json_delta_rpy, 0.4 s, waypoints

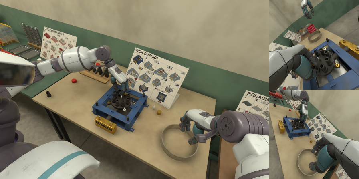R 505 -430 240, 0 0 -100, 81 58 0, 36, tips 21 30 153, 33 87 155, 9 86 154. L 684 20 124, 0 0 -100, 0 100 0, 14, tips 22 -41 153, 34 -76 155, 9 -74 155. Base. Camera 102 -351 768, 67 30 -68, 46 -88 6

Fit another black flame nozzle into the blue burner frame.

{"right": {"position": {"x": 0.1, "y": -0.1, "z": 0.1}, "grip": 0.31, "thumb": {"thumb_x": 0.2, "thumb_y": -0.4, "thumb_z": 0.0}, "index": {"index_x": 0.0, "index_y": 0.3, "index_z": -0.3}, "middle": {"middle_x": 0.0, "middle_y": 0.4, "middle_z": 0.1}}, "left": {"position": {"x": 0.0, "y": 0.0, "z": 9.2}, "grip": 0.29, "thumb": {"thumb_x": 0.0, "thumb_y": 10.3, "thumb_z": -0.2}, "index": {"index_x": 0.0, "index_y": -10.6, "index_z": 0.0}, "middle": {"middle_x": 0.0, "middle_y": -11.5, "middle_z": 0.0}}, "base": {"forward": 0.0, "left": 0.1, "turn_left": 0.0}}
